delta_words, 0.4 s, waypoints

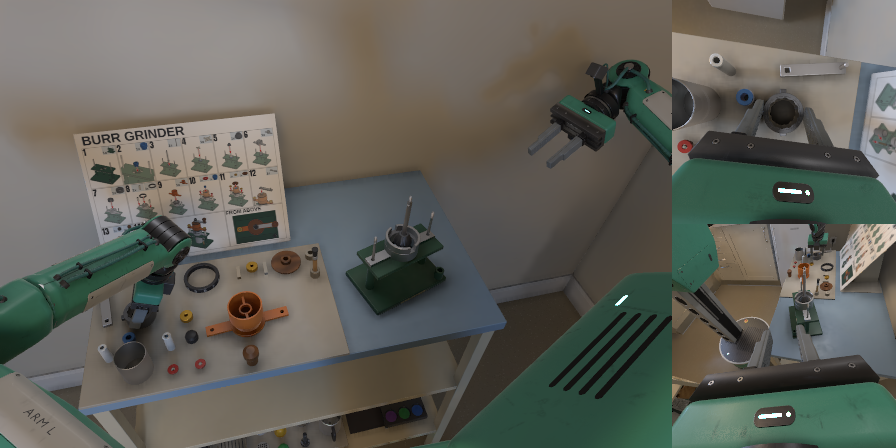R 415 538 728, -75 48 -46, -52 -1 85, 36. L -379 803 541, -45 89 -8, -18 -1 98, 59. Base. Camera 841, 2 71 70, 100 -3 0

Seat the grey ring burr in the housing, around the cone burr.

R right 0 L right 3 up 5 away 1 tipaway 0 close 10 B500500500
